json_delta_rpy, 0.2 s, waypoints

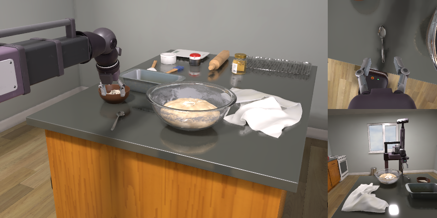R 777 12 1030, 36 11 -93, 30 -95 0, 49. Camera -75 -558 1393, 84 39 -38, 42 -91 1

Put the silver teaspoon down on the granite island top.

{"done": true}
